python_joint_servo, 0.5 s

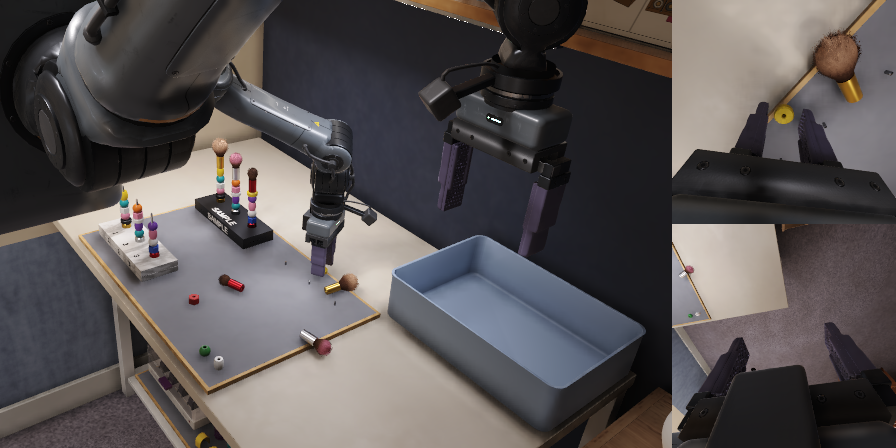R joints 2 132 6 126 -68 38 135, 344 -409 485, 0 0 -100, 0 -100 0, 94. L joints 69 -3 -126 21 -56 21 -112, 601 148 30, 0 1 -100, -87 -50 0, 38. Torso joints 686. Base. Camera -151 -746 792, 57 66 -49, 78 -62 7
right.servo_j([0.044, 2.303, 0.105, 2.195, -1.192, 0.659, 2.350])
right.gripper.move(0.094)
left.servo_j([1.202, -0.061, -2.204, 0.373, -0.971, 0.371, -1.951])
left.gripper.move(0.038)
torso.move(0.686)
base.move(0.000, 0.000, 0.000)

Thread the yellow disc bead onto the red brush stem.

left.servo_j([1.180, -0.088, -2.252, 0.321, -0.948, 0.414, -1.938])
